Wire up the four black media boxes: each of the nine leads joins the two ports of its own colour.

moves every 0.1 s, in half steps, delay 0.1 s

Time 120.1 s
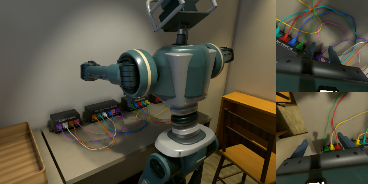C520 R572622582499600500418499442100e637550549 L490629535500600500453500412039e440560479

L489522513500466500500
L491524512500466500500
L490524510500466500500
L492526507500466500500
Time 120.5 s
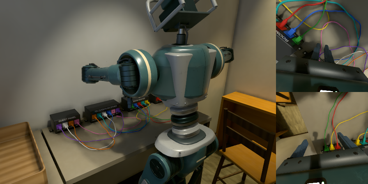C520 R572622582499600500418499442100e637550549 L488633537500600501475501403015e441563479

L498526504500468500500
L500516500500480500500
L500506500
hold
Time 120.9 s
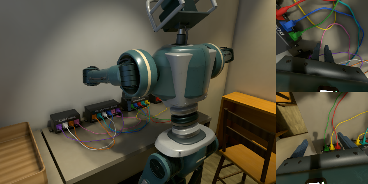C520 R572622582499600500418499442100e637550549 L487638538500600500497500400015e442566479

hold
L494520501
L488540503
L491550501
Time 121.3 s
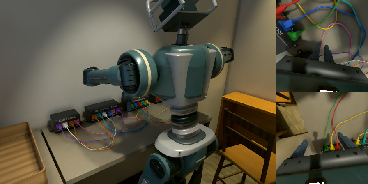C520 R572622582499600500418499442100e637550549 L486641539500600500497500400015e442567479

L497548499
L500542500
L500534500
L500524500
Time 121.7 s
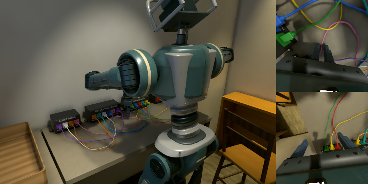C520 R572622582499600500418499442100e637550549 L485651539500600500496500400015e444572479

L500516500
L500508500
hold
hold
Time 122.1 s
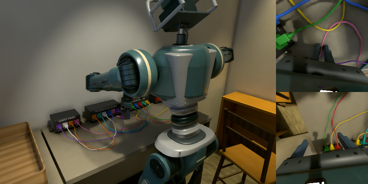C520 R572622582499600500418499442100e637550549 L485653539500600501496501400015e445574479

L500502500498500501484
hold
L500502500500500500500
hold
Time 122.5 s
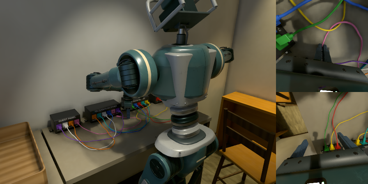C520 R572622582499600500418499442100e637550549 L485653539500600500496500400003e446574479

hold
hold
L514500492500512500500
L528498484500524500500
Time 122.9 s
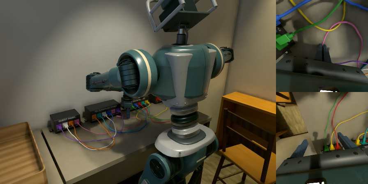C520 R572622582499600500418499442100e637550549 L485653539500600500496500400003e445574479

L535498480500532500500
L534498478500534500500
L533498474500534500500
L530500471500532500500
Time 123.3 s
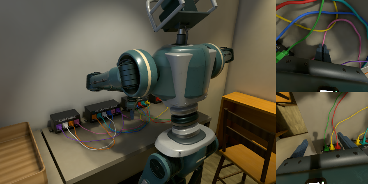C520 R572622582499600500418499442100e637550549 L493653534500600501472501404003e446574480

L523500473500530500500
L518500476500524500511
L510500485497514499500
L504500495
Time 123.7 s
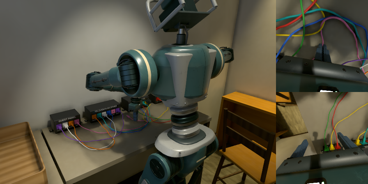C520 R572622582499600500418499442100e637550549 L497653529499600501453500412008e445573480

L503500501500500500500
L500496500
L500480500500504500500
L497458502500510500516
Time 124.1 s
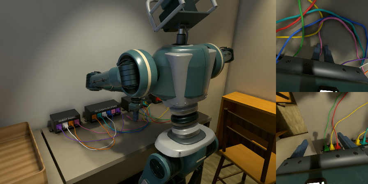C520 R572622582499600500418499442100e637550549 L497652528500600500452500412014e446573480

L486442508500516500500
L472440519500520500500
L452456533500522500500
L438480541500522500500
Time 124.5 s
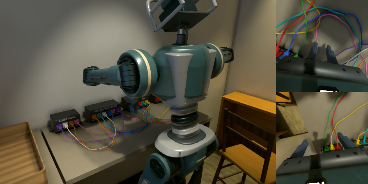C520 R572622582499600500418499442100e637550549 L493641531500600501441500419030e442566480

L445494537500518500500
L456496528500514500500
L477498516
hold
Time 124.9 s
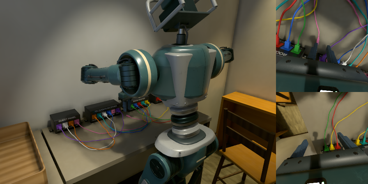C520 R572622582499600500418499442100e637550549 L483639538500600501432500427030e440564478

L500500500
hold
L501502502500500500494
L511506512
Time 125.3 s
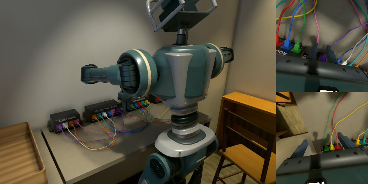C520 R572622582499600500418499442100e637550549 L482639539500600501432500427030e440563478

L521514520
L516526516
L506536506
R500500500 L500540500
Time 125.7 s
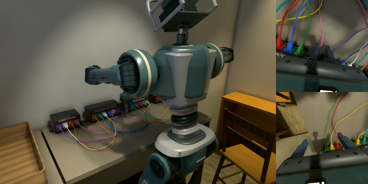C520 R572622582499600500418499442100e637550549 L485643542500600500432500427024e444566481

L500538500
L500534500
L500528500
L500522500
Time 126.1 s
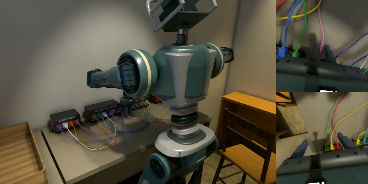C520 R572622582499600500418499442100e637550549 L485651542500600500432500427024e446570482

L502516499
L500508500
hold
hold
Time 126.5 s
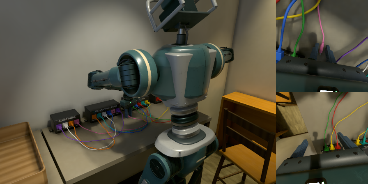C520 R572622582499600500418499442100e637550549 L485653542500600501432500427024e447572482

L500504500500500500476
hold
hold
hold
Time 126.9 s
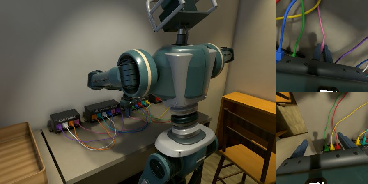C520 R572622582499600500418499442100e637550549 L485653542500600501431500427010e447572482

hold
hold
L501482497
L501456495500502500500
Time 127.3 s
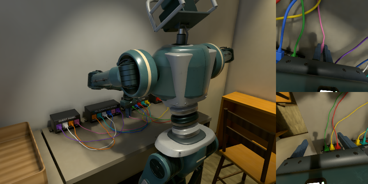C520 R572622582499600500418499442100e637550549 L485653541500600500431500427010e447572482

L502430492501508502500
L496422486501512502500
L474432476500514500500
L451448464500514500500
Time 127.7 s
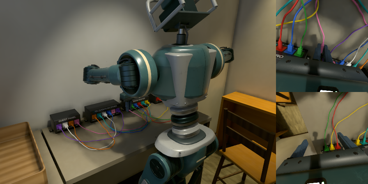C520 R572622582499600500418499442100e637550549 L485639539499600502427501432010e443565480

L432478459500514500500
L424504465500514500500
L435530487500514500500
L457544509499510503500
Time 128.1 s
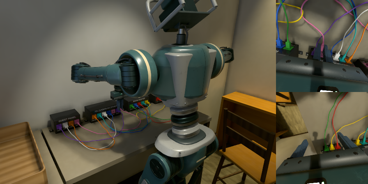C520 R572622582499600500418499442100e637550549 L470636531499600502420501440010e432560470

L476544514
L492534509
L498520504
hold
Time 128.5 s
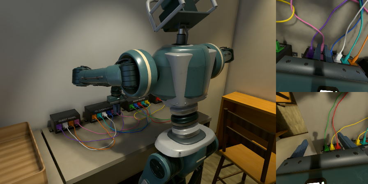C520 R572622582499600500418499442100e637550549 L466644534498600502418500442010e433564470

L500500500
hold
hold
L498500504
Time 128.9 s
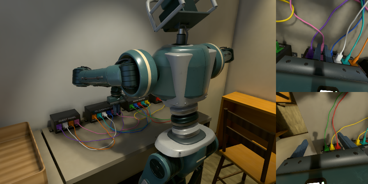C520 R572622582499600500418499442100e637550549 L466644534498600502418500442010e433564470

L493500508501500497500
L493500508
L493500508
L495500507
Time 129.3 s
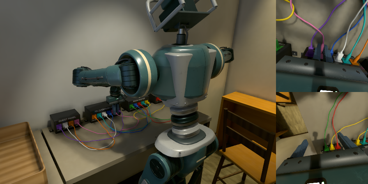C520 R572622582499600500418499442100e637550549 L464644535499600502418501442010e433565470

L495500507
L497500506
L497500506501502502500
hold
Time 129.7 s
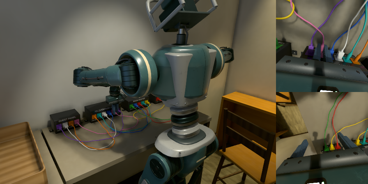C520 R572622582499600500418499442100e637550549 L464644536499600502418501442010e434565470

hold
hold
L497500506
L490500515503500501500
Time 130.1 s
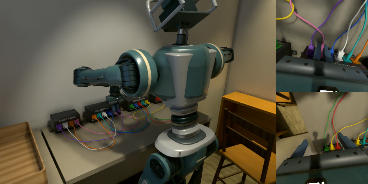C520 R572622582499600500418499442100e637550549 L464644536499600502418500443010e434565471

L484500523505500504500
L481502527507500505500
L479502531509500504500
L479502528
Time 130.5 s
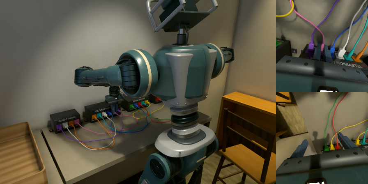C520 R572622581499600500418499442100e637550549 L462645538498600503418500443010e435565472

L481502527
hold
hold
L493500511504500502500
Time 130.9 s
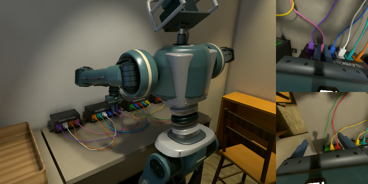C520 R572622581499600501418499442100e637550549 L462645539498600503418500443010e435565472

L500500500500500500511
L501500497
hold
L502500499
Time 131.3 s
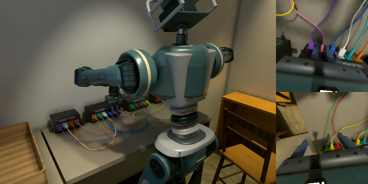C520 R572622582499600500418499442100e637550549 L462645539499600502418500443021e434565472

L500496500
L500478500
L501458497500500500540
L511442487500500500540
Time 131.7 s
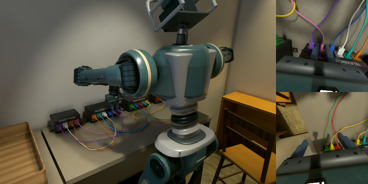C520 R572622582499600500418499442100e637550549 L462641538498600503418500443025e434564471

L523436468499500498540
L535442449499500498540
L544454437500500500540
L547464433500500500540
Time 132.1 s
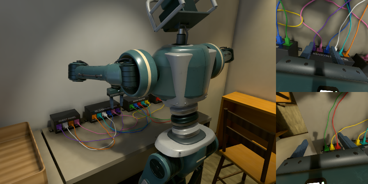C520 R572622582499600500418499442100e637550549 L467630532499600502418501443056e430557467

L543470435500500500535
L536478447
L526484462e497486495
L514492480
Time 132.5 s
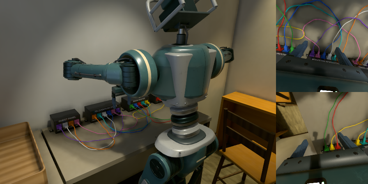C520 R572622582499600500418499442100e637550549 L477623517498600503418500443097e426554462

hold
L502502499
hold
hold
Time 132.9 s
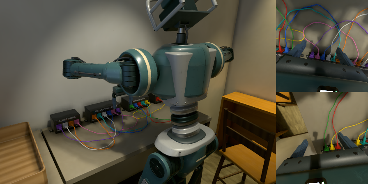C520 R572622582499600500418499442100e637550549 L478622516499600503418500443100e426552462

hold
hold
hold
hold
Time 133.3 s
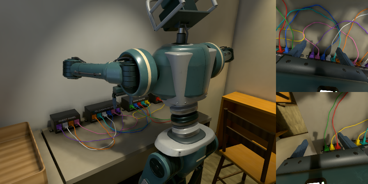C520 R572622582499600500418499442100e637550549 L478622516499600503418500443100e426552462

hold
hold
hold
hold
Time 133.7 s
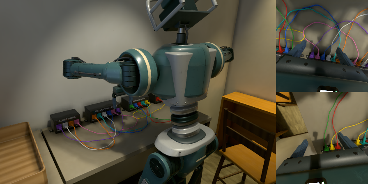C520 R572622582499600500418499442100e637550549 L478622516499600503418500443100e426552462

hold
hold
hold
hold
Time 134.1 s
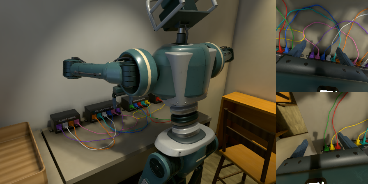C520 R572622582499600500418499442100e637550549 L478622516499600503418500443100e426552462

done
